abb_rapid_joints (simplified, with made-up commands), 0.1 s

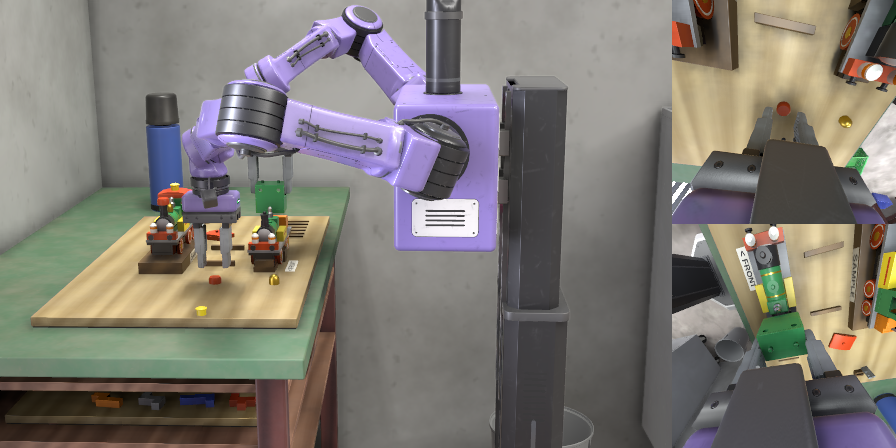R joints 140 41 56 124 -32 -88 3, 384 -128 153, 0 0 -100, 100 0 0, 56. L joints 112 32 66 108 -49 -87 7, 454 82 62, 0 0 -100, -100 -3 0, 33. Torso joints 704. Base. Camera 53 1684 526, 11 -96 -24, -99 -11 -2
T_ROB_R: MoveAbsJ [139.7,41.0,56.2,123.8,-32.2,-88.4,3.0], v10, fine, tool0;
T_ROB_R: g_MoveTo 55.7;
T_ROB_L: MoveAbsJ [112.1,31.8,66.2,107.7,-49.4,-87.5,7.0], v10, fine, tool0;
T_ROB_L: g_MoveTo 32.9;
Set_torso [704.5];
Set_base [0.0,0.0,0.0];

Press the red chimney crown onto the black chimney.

T_ROB_R: MoveAbsJ [139.6,40.8,56.3,123.9,-32.2,-88.1,3.2], v20, fine, tool0;
T_ROB_R: g_MoveTo 46.0;
T_ROB_L: MoveAbsJ [111.6,31.8,65.7,108.0,-50.7,-86.5,7.1], v60, fine, tool0;
Set_base [0.2,0.0,0.0];
